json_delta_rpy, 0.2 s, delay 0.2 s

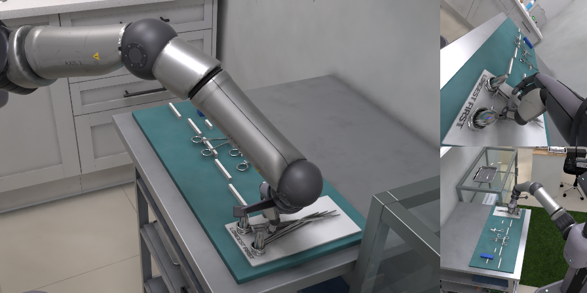R 244 -589 36, 4 3 -100, 75 66 5, 6, tips 15 26 91, 15 53 92, 6 36 62, -9 34 55. Base. Camera -393 -914 664, 69 47 -55, 58 -81 3

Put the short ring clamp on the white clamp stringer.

{"arm": {"position": {"x": 3.2, "y": 4.7, "z": 19.5}, "rotation": {"roll": -0.2, "pitch": -0.4, "yaw": 0.0}}}
